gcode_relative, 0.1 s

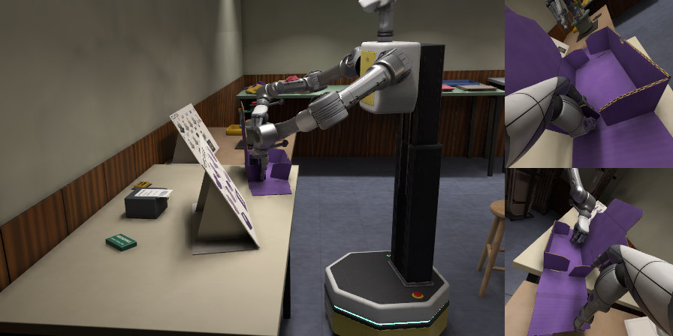R 555 -243 907, 4 19 -98, 38 90 19, 73, tips 9 -10 133, 16 112 134, 7 47 80, -11 43 72. L 582 96 798, 1 0 -100, -24 97 0, 0, tips 17 -40 134, 24 -53 135, 6 -53 133, -11 -52 131. Base. Camera 695 1998 1385, -4 -96 -28, -100 5 -3

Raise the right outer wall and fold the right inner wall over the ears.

T1 G91 G1 X1.7 Y-7.7 Z-7.3 A0.3 B-0.7 C0.0 S61.7
T1 M100 (thumb) 0.9 3.3 0.8
T1 M100 (index) 0.0 -3.6 0.2
